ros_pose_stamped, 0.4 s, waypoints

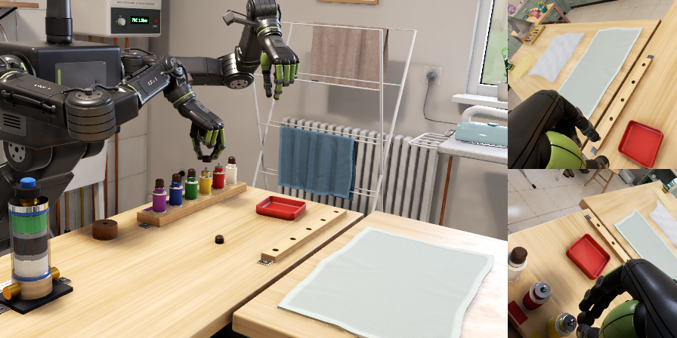R 403 121 123, 0 0 -100, 94 33 0, 12, tips 15 32 124, 24 58 126, 6 59 125, -10 43 56, -22 42 51. L 520 222 282, 0 0 -100, -88 47 0, 8, tips 15 -30 125, 16 -64 126, 6 -43 74, -10 -40 66, -21 -39 59. Base. Camera 1220 -1014 476, -50 83 -26, 85 53 6
right_pose: {position: {x: 0.4033, y: 0.1209, z: 0.1229}, orientation: {x: 0.577, y: 0.817, z: -0.003, w: 0.000}}
right_gripper: {position: 0.0118}
right_thumb: {thumb_x: 0.0146, thumb_y: 0.0318, thumb_z: 0.1244}
right_index: {index_x: 0.0237, index_y: 0.0583, index_z: 0.1258}
right_middle: {middle_x: 0.0059, middle_y: 0.0587, middle_z: 0.1255}
right_ring: {ring_x: -0.0098, ring_y: 0.0430, ring_z: 0.0561}
right_little: {little_x: -0.0219, little_y: 0.0418, little_z: 0.0508}
left_pose: {position: {x: 0.5203, y: 0.2222, z: 0.2824}, orientation: {x: 0.513, y: -0.858, z: 0.000, w: 0.000}}
left_gripper: {position: 0.0083}
left_thumb: {thumb_x: 0.0150, thumb_y: -0.0303, thumb_z: 0.1245}
left_index: {index_x: 0.0156, index_y: -0.0641, index_z: 0.1260}
left_middle: {middle_x: 0.0063, middle_y: -0.0430, middle_z: 0.0737}
left_ring: {ring_x: -0.0101, ring_y: -0.0400, ring_z: 0.0658}
left_little: {little_x: -0.0211, little_y: -0.0392, little_z: 0.0594}
base: {forward: 0.0000, left: 0.0000, turn_left: 0.000}

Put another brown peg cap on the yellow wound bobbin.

right_pose: {position: {x: 0.4000, y: 0.1260, z: 0.1159}, orientation: {x: 0.570, y: 0.822, z: 0.000, w: 0.000}}
right_gripper: {position: 0.0000}
right_thumb: {thumb_x: 0.0151, thumb_y: 0.0403, thumb_z: 0.1223}
right_index: {index_x: 0.0226, index_y: 0.0534, index_z: 0.1243}
right_middle: {middle_x: 0.0059, middle_y: 0.0555, middle_z: 0.1242}
right_ring: {ring_x: -0.0099, ring_y: 0.0432, ring_z: 0.0561}
right_little: {little_x: -0.0213, little_y: 0.0418, little_z: 0.0515}
left_pose: {position: {x: 0.5206, y: 0.2216, z: 0.2823}, orientation: {x: 0.513, y: -0.858, z: 0.000, w: 0.000}}
left_gripper: {position: 0.0085}
left_thumb: {thumb_x: 0.0150, thumb_y: -0.0303, thumb_z: 0.1247}
left_index: {index_x: 0.0153, index_y: -0.0642, index_z: 0.1256}
left_middle: {middle_x: 0.0062, middle_y: -0.0431, middle_z: 0.0739}
left_ring: {ring_x: -0.0102, ring_y: -0.0398, ring_z: 0.0657}
left_little: {little_x: -0.0211, little_y: -0.0392, little_z: 0.0587}
base: {forward: 0.0000, left: 0.0001, turn_left: 0.000}
